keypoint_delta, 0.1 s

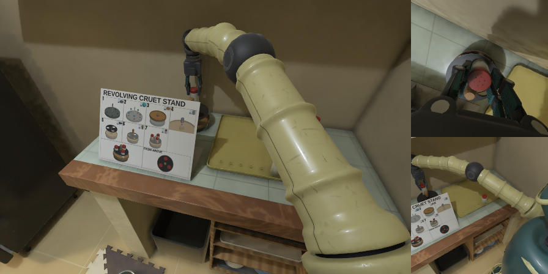R -58 425 890, 0 100 -1, 99 0 -11, 42. Base. Camera 595, 0 64 77, 100 0 0

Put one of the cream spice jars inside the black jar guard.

R499502499511501499490501502 B500500500
